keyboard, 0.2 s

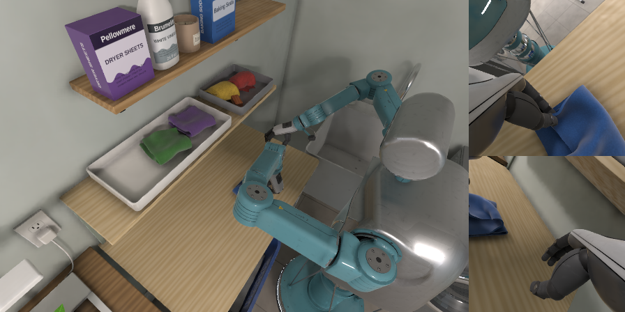R 209 823 802, -15 99 2, -98 -15 11, 42, tips 15 18 124, 21 75 125, 4 76 125. L 146 880 593, -42 87 27, -73 -50 47, 0, tips 13 -37 126, 17 -50 125, 5 -48 126. Base. Camera 1787, 2 75 66, 100 -3 0

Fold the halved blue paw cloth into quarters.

L> d4 w7
